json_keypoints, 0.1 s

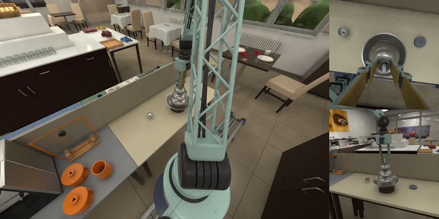R 514 -488 1049, 0 0 -100, 0 -100 0, 44. Camera 37 156 1634, 48 -45 -76, -69 -73 0
{"arm": {"points": [514.2, -488.4, 1169.2, 513.9, -456.0, 1049.2, 514.0, -520.2, 1049.1]}}

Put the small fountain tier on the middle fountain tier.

{"arm": {"points": [514.0, -488.3, 1152.2, 513.9, -462.8, 1032.2, 514.0, -513.6, 1032.1]}}
